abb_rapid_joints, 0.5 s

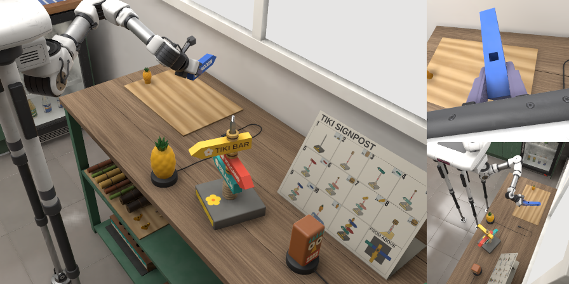R joints -39 110 93 126 123 95 -113, 752 -91 214, 71 32 -63, 41 -91 0, 28. Torso joints 671. Base. Camera -100 -1319 1035, 48 63 -61, 80 -60 1
MoveAbsJ [-38.7,110.3,93.3,125.7,122.6,95.0,-112.7], vmax, fine, tool0;
g_MoveTo 27.7;
Set_torso [671.4];
Set_base [0.0,0.0,0.0];

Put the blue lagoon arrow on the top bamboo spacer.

MoveAbsJ [-41.5,107.8,84.1,134.6,124.2,88.8,-99.9], vmax, fine, tool0;
g_MoveTo 0.0;
